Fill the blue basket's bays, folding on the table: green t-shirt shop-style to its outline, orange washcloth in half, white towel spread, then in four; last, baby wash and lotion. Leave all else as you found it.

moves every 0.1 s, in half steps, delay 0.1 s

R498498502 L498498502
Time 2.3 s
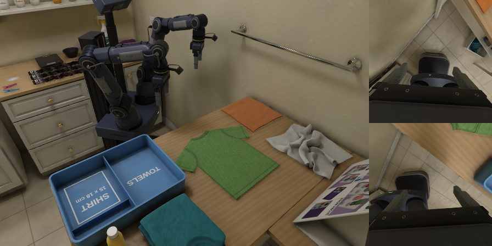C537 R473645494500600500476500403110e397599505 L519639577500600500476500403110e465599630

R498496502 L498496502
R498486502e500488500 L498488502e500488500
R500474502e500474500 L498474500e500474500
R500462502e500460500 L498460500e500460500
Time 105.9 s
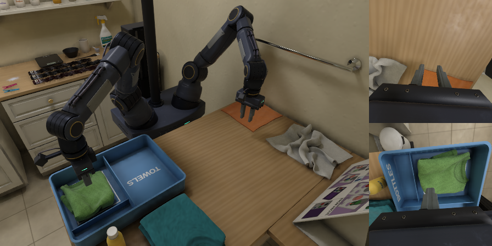C537 R421651374500600500441500581000e452567442 L568656465500600500428500569029e563568538

R515500513 L515498513 B499490500
R515498513 L517500515 B499490500
R515498513 L515500513 B500490500
R515498513 L513498511 B500491500
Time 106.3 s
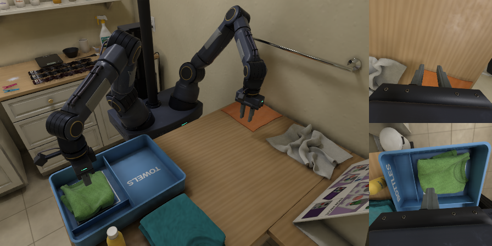C537 R421651374500600500441500581000e450565442 L567656466500600500428500569029e559568538

R513500509 L513498509 B500492500
R511498511 L511498511 B500493500
R507498510 L509500510 B500494500
R506498508 L506500506 B500496500
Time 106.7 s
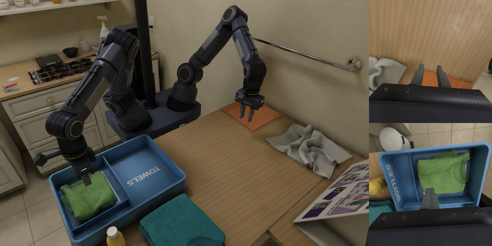C537 R421651374500600500441500581000e448564442 L567656465500600500428500569029e556567537

R504498506 L504500506 B500497500
hold
hold
R500500502 L500498502 B500499500
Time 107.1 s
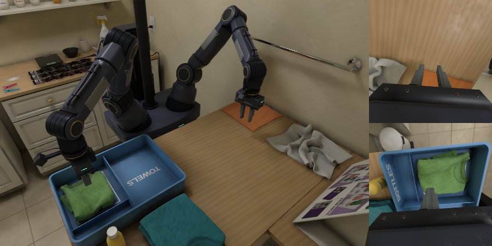C537 R421651374500600500441500581000e447564443 L567656465500600500428500569029e555567537

R502498504 L502498504
R502500504 L502498504 B500498500
R502498504 L504498504 B500497500
R504498506 L504498506 B500497500
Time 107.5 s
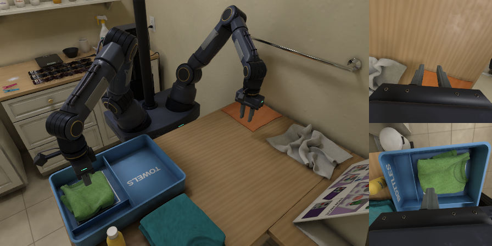C537 R421651374500600500441500581000e447564442 L567656465500600500428500569029e554567537

R506498506 L504498506 B500496500
R506500508 L506500508 B500496500
R506500506 L506500506 B500495500
R506498508 L506498508 B500495499
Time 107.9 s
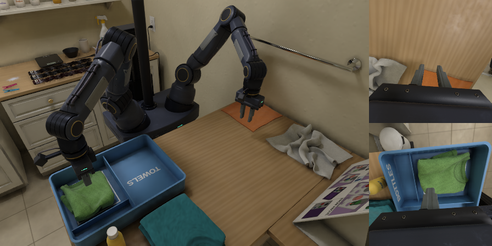C537 R421651374500600500441500581000e446564443 L567656465500600500428500569029e553567536

R508498508 L508498508 B500494500
R506498508 L508498508 B500495500
R506500508 L508498508 B500495500
R509498510 L509498510 B500495500
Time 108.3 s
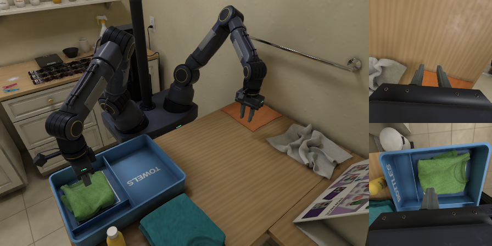C537 R421651374500600500441500581000e445563443 L567656465500600500428500569029e551567536

R508498508 L506500508 B500494500
R506498508 L506500508 B500495500
R506500508 L504498506e506506506 B500495500
R506498508 L506498506 B500496500
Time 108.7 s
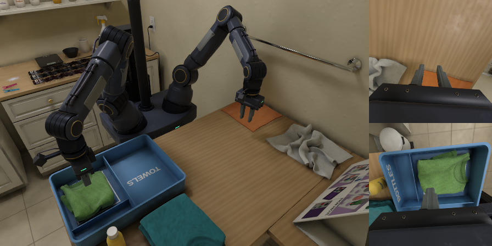C537 R421651374500600500441500581000e444563443 L567656465500600500428500569029e550567535

R504498506 L504500506 B500496500
R504500504 L504500506 B500497500
R498498500 L498498500 B500501500
R496498500
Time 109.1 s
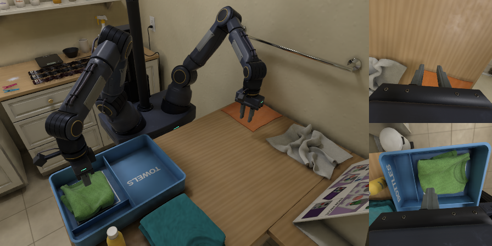C537 R421651374500600500441500581000e443562443 L567656465500600500428500569029e549568535

hold
hold
hold
hold
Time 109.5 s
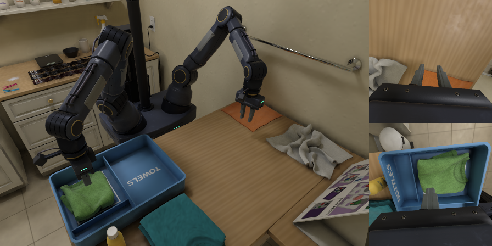C537 R421651374500600500441500581000e443562443 L567656465500600500428500569029e550568535

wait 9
R511494517500490500514 L502500504500490500496
R522490533500478500513 L506500506498480500500
R530488544500472500500 L510498507498476500500
R533488548500472500518 L511500509500476500506
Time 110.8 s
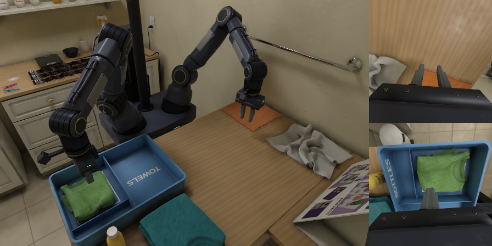C537 R424649378500600500433500574009e442559449 L568656465500600500422500563029e549567536

R537490550500474500500 L513500509500476500500
R539490554500474500513 L513502509500476500500
R543490558500472500500 L515502509500476500500
R545490560500472500500 L515502511500476500500
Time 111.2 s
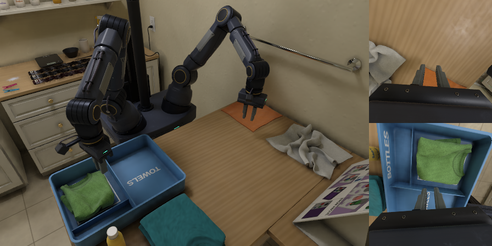C537 R431648387500600500422500562024e440556458 L571656467500600500413500550025e549567536

R548490564500474500500e499492560 L515504511500476498500
R550490567502474500500 L515506511500476498500
R554492567502474500500 L515506513500476500500
R556494569500474500500 L515508513500476500500
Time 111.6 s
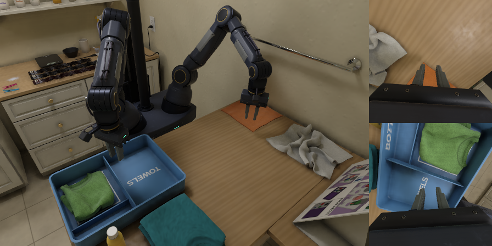C537 R441646400500600500411500546026e439554471 L574657469500600500406500534025e549567536

R558494573500472500500 L515510513500476500500
R560494575502472498500 L513512513500476500500
R562494575502474498500 L511512511500476500500
R564496577500474500500 L509514514500476500500
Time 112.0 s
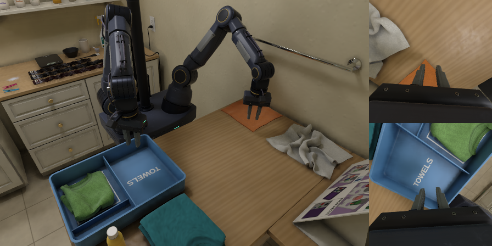C537 R455645417500600500403500525026e437554488 L578660472500600500401500515025e549568536

R566498577500474500500 L509514514500476500500
R568498578502472500500 L509516512500476498500
R566498579502472500500 L507516510500476498500
R568500578500472498500 L507518510500476500500
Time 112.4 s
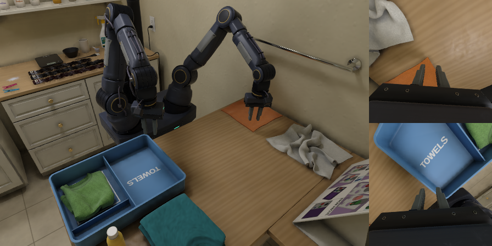C537 R468644430500600500400500509026e436556496 L580663474500600500400500500025e550568536

R570502580500474498500 L505518512500476500500
R570502578502474500500e493502512 L503518512500476500500
R570502578502474500500e498502506 L502516508500478500500
R574504580502472498500e502500500 L502516508500476500500
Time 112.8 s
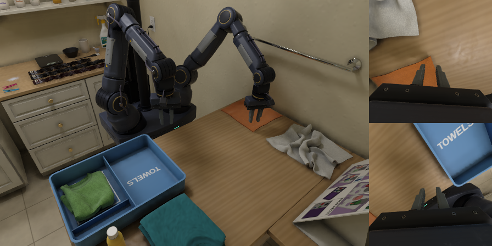C537 R482645447499600499401499489026e435557502 L581667476500600500402500483025e550568536

R572506578500474498500e510502499 L500516508500476498500
R572506576500474498500e516502493 L498516508500476498500
R572506578502472498500e524504491 L498514506500476500500
R572508576502472498500e529504486 L498514506500476500500
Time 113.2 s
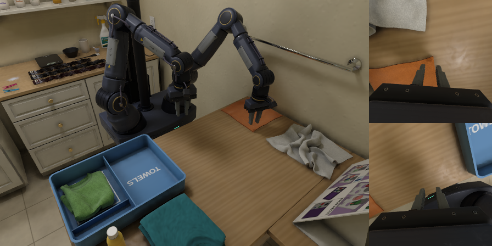C537 R498646463499600499405499470026e437558503 L582671478500600500406500466025e551569535

R572510574502474498500e538508492 L498512506500476500500
R572510574500474498500e544510492 L496512506500476500500
R570512572500472500500e548516497 L498510504500476500500
R564512565500474500500e548516491 L498508502500478500500
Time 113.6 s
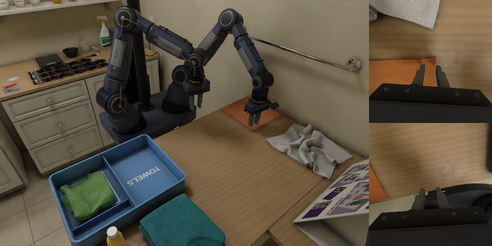C537 R515648481500600499413499450026e447560501 L582674479500600500414500448025e551569534

R540508542502484498500e532510490 L498504502500486500500
R515502515e512502491
hold
hold
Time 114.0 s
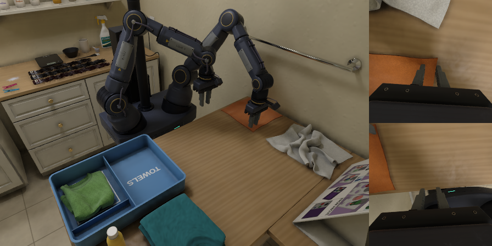C537 R523650488500600500419500442026e451562500 L582676479500600500419500441025e552569534

R498498498500500500500
hold
Re501496490
Re501492474
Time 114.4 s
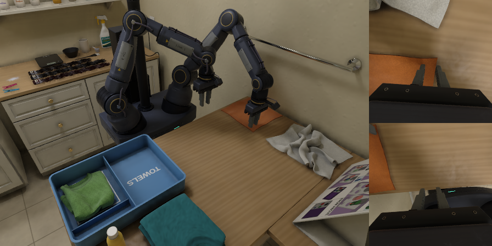C537 R523650488500600500419500442026e451562500 L582675479500600500419500441025e552569534

Re500490462
Re500490458
R500498502e504492458
R521506523e525506479
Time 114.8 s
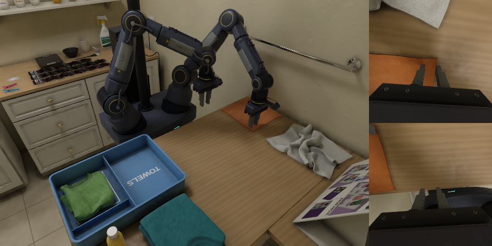C537 R523650488500600500419500442026e451559491 L582675479500600500419500441025e552569534

R549512549500498500500e546524507
R564520565
R561522563
R557524559
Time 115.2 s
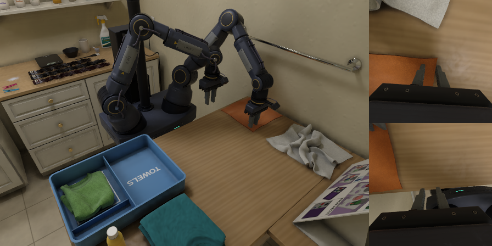C537 R531653496499600500419499441026e459564493 L582675479500600500419500441025e552569534

R555526555
R553530553
R549532547500500498500
R544534544
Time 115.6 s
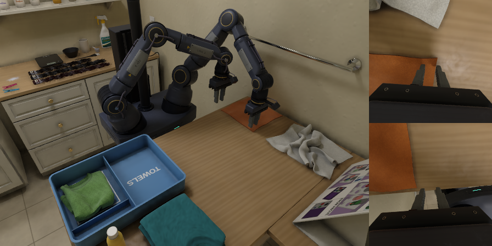C537 R544658507499600500419499441026e470573499 L582675479500600500419500441025e552569534

R540538538
R532542530
R525546523
R517548517
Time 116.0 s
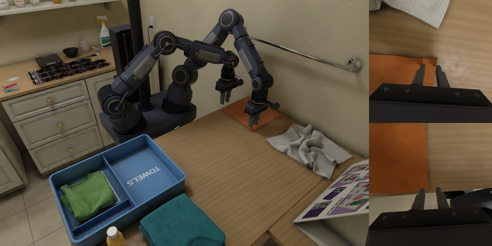C537 R552666515499600500419499441026e479583504 L582675479500600500419500441025e551569534

R509546510
R502528504
hold
hold
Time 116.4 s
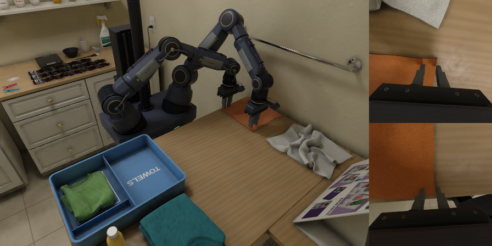C537 R555675518500600500419500441026e483589505 L582675479500600500419500441025e551569534

hold
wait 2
R496498498
hold
hold
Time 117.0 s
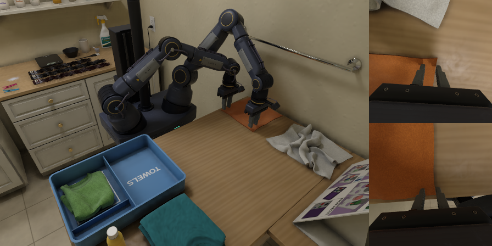C537 R555675517500600500419500441026e483589505 L582675479500600500419500441025e551569534

hold
R500510502 L498510500
R502522502 L498520500
R502526504 L498524502
R500520504 L498520502
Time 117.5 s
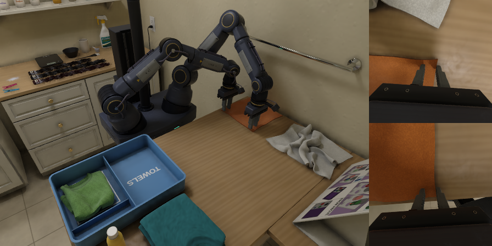C537 R556678518500600500419500441026e483590505 L582678479500600500419500441025e552570533

R498514504 L498514502
R500508502 L498508502
R498508502 L498508500
L498508500500498500500
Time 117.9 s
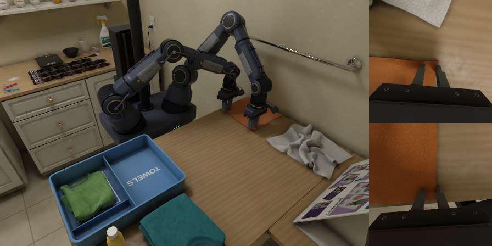C537 R556680518500600500419500441026e484592506 L582680479500600500419500441025e554571532

R498506500500500500494 L498506500500498500494
hold
hold
hold
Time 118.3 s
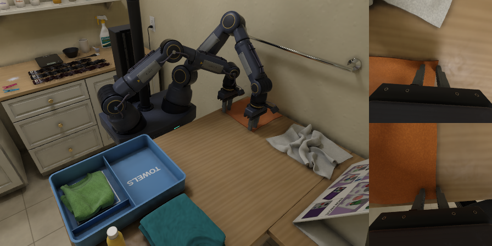C537 R556680518500600500419500441026e484592505 L582680479500600500419500441022e554571532

hold
hold
R496506500500500502495 L496506502500500500495
hold
R496508500500500500493 L496508500500500500493
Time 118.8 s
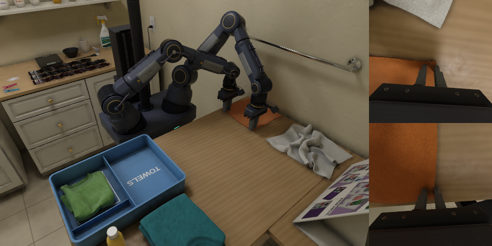C537 R556680518500600500419500441016e485592505 L582680479501600500419501441016e554571532

hold
R496508500500500500497 L496506500500500502496
hold
hold
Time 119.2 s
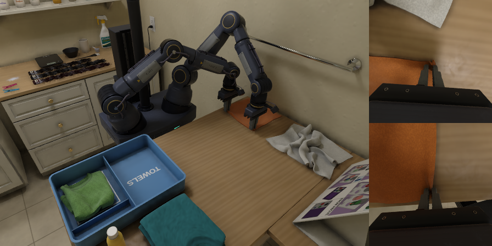C537 R556680518501600500419501441006e484592505 L582680479501600500419501441009e554571532

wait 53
L496502500500500500506
L496498500500500500521
L498492500
L498488500498500500526
L500488502
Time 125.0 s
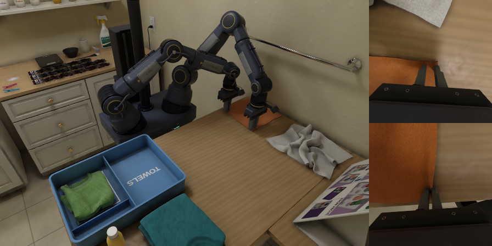C537 R556680518501600500419501441006e484592505 L582680479500600501419500441026e553571532

L500492504500500500500
hold
hold
L498498500
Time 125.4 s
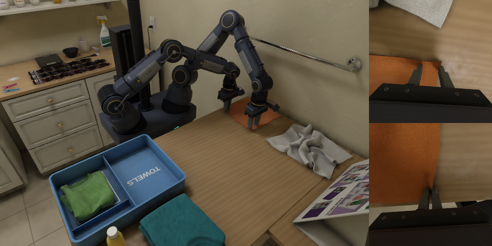C537 R556680518501600500419501441006e484592505 L583678480500600500419500441038e553570533

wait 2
L494508500
L492516498
L492514498
L494506498
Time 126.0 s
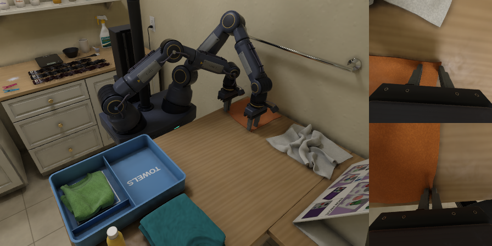C537 R556680518501600500419501441006e484592505 L582680480500600500419500441038e553571532

hold
hold
L496504500500500500494
hold
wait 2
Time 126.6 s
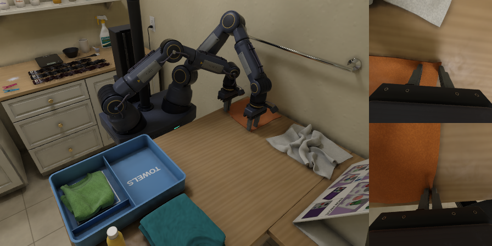C537 R556680518501600500419501441006e484592505 L582680480501600500419501441033e553571532

hold
hold
L496504500500500500495
L498504502
L498504502500500502495
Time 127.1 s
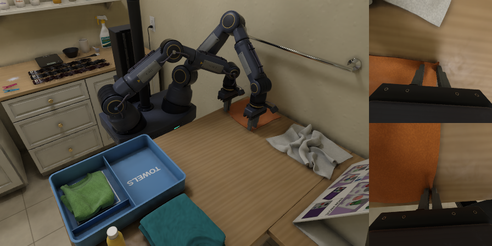C537 R556680518501600500419501441006e484592505 L582680479501600500419501441028e553571532

L500504502
L498504502500500500495
L500504504
L498504502500500500494
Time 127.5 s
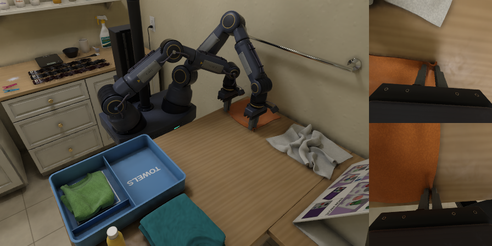C537 R556680518501600500419501441006e484592505 L582680480500600500419501441019e553571532

L500504504
L498504502498500502496
L498504502
L498504502500500500497
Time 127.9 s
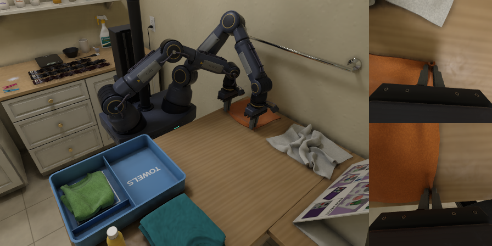C537 R556680518501600500419501441006e484592505 L582680480500600500419500441010e553571533

L500504502
L500506502
L500504504
L500504504
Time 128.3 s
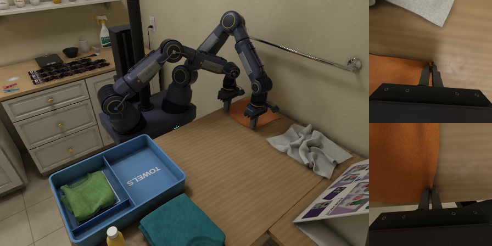C537 R556680518501600500419501441006e484592505 L583680480500600500419500441006e553571532

hold
L500504504
hold
hold
hold
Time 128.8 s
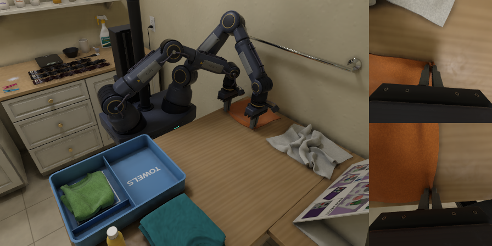C537 R556680518501600500419501441006e484592505 L583680481500600500419500441006e553571533

R487498489 L494498492
R481490477 L485490481
R474488467 L476488469
R470488466 L472488465
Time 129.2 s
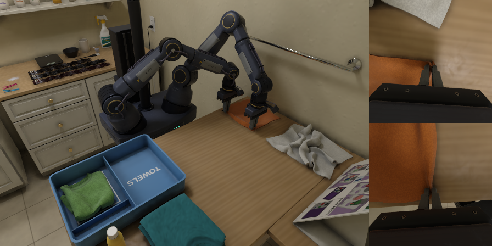C537 R554679515500600500419501441006e483589504 L581679478500600500419500441006e553571532

R466492464 L468490466e503502488
R464494462 L466492464
R460496460 L462496462
R458496458e477470489 L460498460
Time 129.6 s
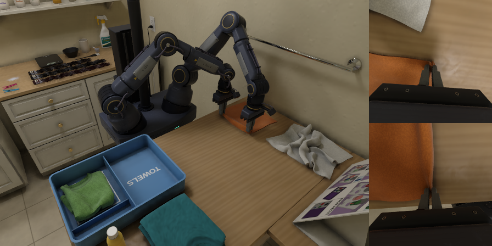C537 R548678508501600500419501441006e479582501 L575678471500600500419500441006e553571529

R454496456e475472487 L456498458
R452498457e475470483 L454498458
R450498457e475470477 L450498457
R447498455 L447498455
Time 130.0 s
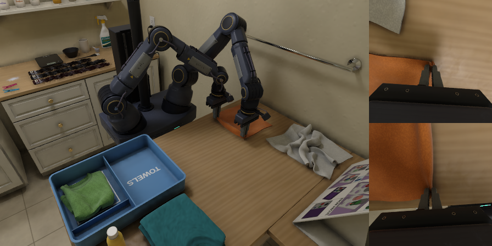C537 R539678499501600500419501441006e474576498 L566678462500600500419500441006e552571523

R443500455 L447498455
R443500455 L448498457
R441500455 L446500457
R443498455 L446500457
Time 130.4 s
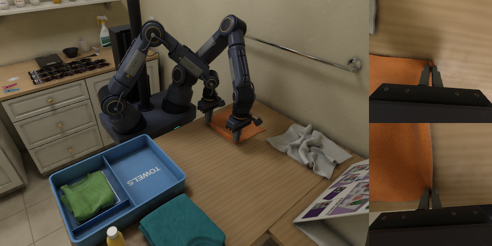C537 R527678489501600500419501441006e468569492 L556677453500600500419500441006e551572516

R441500455 L444500457
R444500457 L444500459
R444500459 L446500461
R444498457 L446498459
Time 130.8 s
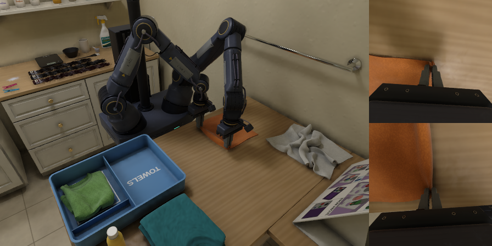C537 R515678479501600500419501441006e460563485 L543678443500600500419500441006e547573506

R444500459 L448498461
R444500461 L448500461
R448500463 L450500465
R450500465 L452498467
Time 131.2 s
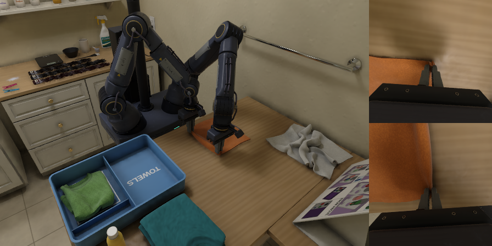C537 R505678471501600500419501441006e455560481 L534678436500600500419500441006e544574500

R452500467 L452498469
R454498470 L456500470e488512471
R458498472 L460500472
R463500474 L465498476
